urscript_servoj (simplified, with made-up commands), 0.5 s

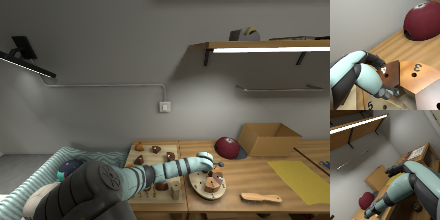R joints -33 25 9 127 120 -29 11, 320 -274 1075, 49 87 -2, 87 -49 6, 81, tips 13 -10 103, 18 89 104, 3 90 105. L joints 28 24 -30 85 26 -90 116, 545 215 903, 22 -21 -95, -68 -73 1, 50, tips 13 -8 104, 18 -70 105, 3 -71 105. Torso joints 380. Base. Head 46 28. Camera 64 66 1539, 60 64 -48, 72 -69 -1
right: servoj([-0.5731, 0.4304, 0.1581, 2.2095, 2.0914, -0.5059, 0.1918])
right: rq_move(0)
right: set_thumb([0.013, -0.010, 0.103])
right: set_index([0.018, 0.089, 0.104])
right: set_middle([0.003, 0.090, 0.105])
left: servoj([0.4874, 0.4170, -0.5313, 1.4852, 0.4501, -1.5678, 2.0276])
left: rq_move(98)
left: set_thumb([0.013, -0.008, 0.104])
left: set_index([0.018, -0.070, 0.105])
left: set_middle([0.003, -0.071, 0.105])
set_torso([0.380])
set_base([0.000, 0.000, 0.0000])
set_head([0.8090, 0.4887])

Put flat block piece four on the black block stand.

left: servoj([0.4856, 0.4167, -0.5288, 1.4931, 0.4524, -1.5755, 2.0284])
left: rq_move(145)
left: set_thumb([0.014, -0.025, 0.102])
left: set_index([0.017, -0.059, 0.104])
left: set_middle([0.003, -0.065, 0.104])
set_base([0.000, 0.000, 0.0001])
set_head([0.8077, 0.4885])
